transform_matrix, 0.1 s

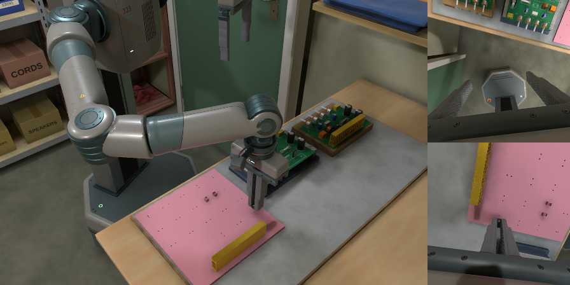R 695 -352 51, 0 0 -100, -96 29 0, 9. L 472 -3 264, 0 0 -100, 0 -100 0, 128. Base. Camera 909 -940 753, -37 67 -64, 88 47 -2
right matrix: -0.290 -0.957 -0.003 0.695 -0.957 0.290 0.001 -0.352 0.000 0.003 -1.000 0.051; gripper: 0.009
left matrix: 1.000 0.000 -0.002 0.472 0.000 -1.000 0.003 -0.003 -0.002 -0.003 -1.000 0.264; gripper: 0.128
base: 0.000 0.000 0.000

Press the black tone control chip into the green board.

right matrix: 0.076 -0.997 -0.004 0.693 -0.997 -0.076 0.001 -0.330 -0.001 0.004 -1.000 0.085; gripper: 0.000
left matrix: 1.000 0.001 -0.001 0.472 0.001 -1.000 0.003 -0.003 -0.001 -0.003 -1.000 0.265
